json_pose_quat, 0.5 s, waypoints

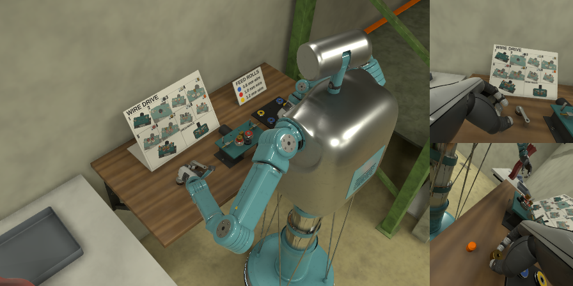R 363 -247 21, 0 0 -100, 18 98 0, 10, tips 15 29 124, 16 63 125, 7 44 67. L 350 315 157, 26 -70 -67, -94 -35 0, 22, tips 15 -29 125, 24 -66 126, 6 -65 126. Base. Camera -483 970 1461, 50 -46 -73, -67 -74 0
{"right": {"position": [0.363, -0.247, 0.021], "rotation": [0.001, -0.092, -0.996, 0.001], "gripper": 0.010, "thumb": [0.015, 0.029, 0.124], "index": [0.016, 0.063, 0.125], "middle": [0.007, 0.044, 0.067]}, "left": {"position": [0.350, 0.315, 0.157], "rotation": [0.233, 0.749, -0.522, 0.334], "gripper": 0.022, "thumb": [0.015, -0.029, 0.125], "index": [0.024, -0.066, 0.126], "middle": [0.006, -0.065, 0.126]}, "base": [0.000, 0.000, 0.000]}

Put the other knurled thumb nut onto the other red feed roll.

{"right": {"position": [0.367, -0.226, 0.085], "rotation": [0.000, -0.010, -1.000, 0.001], "gripper": 0.000, "thumb": [0.016, 0.039, 0.121], "index": [0.017, 0.054, 0.122], "middle": [0.007, 0.044, 0.064]}, "left": {"rotation": [0.234, 0.749, -0.522, 0.334], "thumb": [0.015, -0.029, 0.124]}}
